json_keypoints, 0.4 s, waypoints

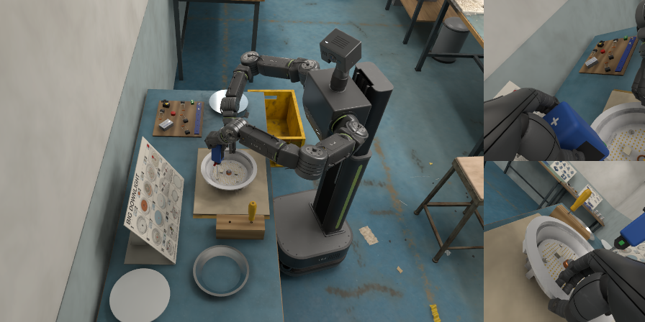R 465 -74 75, 4 14 -99, 26 95 15, 14, tips 15 27 104, 21 54 106, 6 54 105, -9 36 47, -18 35 43. L 567 54 238, -7 -8 -99, -71 71 -1, 36, tips 13 -13 104, 21 -62 105, 6 -61 105, -9 -36 47, -18 -35 42. Base. Camera 847 1167 1410, -22 -64 -74, -96 28 5
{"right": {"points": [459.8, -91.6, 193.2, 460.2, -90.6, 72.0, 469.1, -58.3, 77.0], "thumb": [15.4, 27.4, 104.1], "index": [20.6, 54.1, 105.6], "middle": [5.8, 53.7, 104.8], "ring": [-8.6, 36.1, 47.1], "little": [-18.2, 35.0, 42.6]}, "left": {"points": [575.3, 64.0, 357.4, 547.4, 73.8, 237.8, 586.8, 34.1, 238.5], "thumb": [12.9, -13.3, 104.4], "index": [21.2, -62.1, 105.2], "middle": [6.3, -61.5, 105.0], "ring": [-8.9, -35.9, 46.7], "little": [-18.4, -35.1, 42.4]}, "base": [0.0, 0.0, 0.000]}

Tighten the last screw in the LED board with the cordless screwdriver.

{"right": {"points": [459.7, -90.6, 193.3, 461.6, -84.3, 73.1, 466.7, -65.2, 75.8], "thumb": [17.2, 59.3, 87.0], "index": [17.3, 34.9, 97.8], "middle": [4.4, 39.2, 97.3], "ring": [-8.9, 35.5, 46.8], "little": [-17.8, 35.0, 42.5]}, "left": {"points": [574.3, 63.7, 354.3, 551.8, 68.1, 234.8, 580.4, 39.3, 235.3], "thumb": [16.3, -49.2, 91.5], "index": [18.1, -44.1, 100.2], "middle": [4.9, -44.9, 98.7], "ring": [-9.0, -35.9, 46.5], "little": [-18.0, -35.1, 42.5]}, "base": [-0.1, 0.0, 0.000]}
